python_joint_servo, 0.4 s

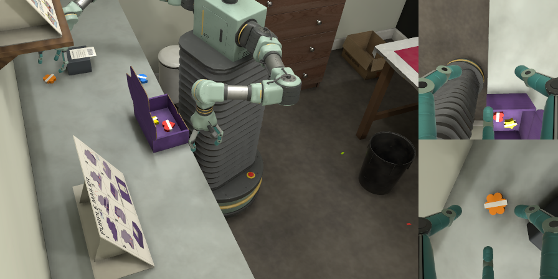R joints 100 53 -113 73 -115 67 23, 650 -461 961, 40 -12 -91, -87 25 -42, 90, tips 0 -53 147, 46 26 147, -46 26 147. L joints 108 61 -105 104 -116 108 19, 467 363 1019, 0 0 -100, 98 21 0, 90, tips 0 53 146, 46 -27 147, -46 -26 147. Torso joints 380. Base. Camera 1294 1244 2269, -49 -50 -72, -75 65 6
right.servo_j([1.741, 0.920, -1.973, 1.279, -1.999, 1.169, 0.395])
right.gripper.move(0.090)
right.move_thumb(0.000, -0.053, 0.147)
right.move_index(0.046, 0.026, 0.147)
right.move_middle(-0.046, 0.026, 0.147)
left.servo_j([1.885, 1.073, -1.833, 1.811, -2.023, 1.879, 0.327])
left.gripper.move(0.090)
left.move_thumb(0.000, 0.053, 0.146)
left.move_index(0.046, -0.027, 0.147)
left.move_middle(-0.046, -0.026, 0.147)
torso.move(0.380)
base.move(0.000, 0.000, 0.000)

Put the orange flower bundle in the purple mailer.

right.servo_j([1.638, 0.872, -1.941, 1.125, -1.939, 1.088, 0.323])
right.gripper.move(0.065)
right.move_thumb(0.000, -0.040, 0.147)
right.move_index(0.036, 0.020, 0.147)
right.move_middle(-0.036, 0.020, 0.147)
left.servo_j([1.885, 1.071, -1.833, 1.809, -2.023, 1.879, 0.326])
left.gripper.move(0.091)
left.move_index(0.046, -0.027, 0.146)
left.move_middle(-0.046, -0.027, 0.147)
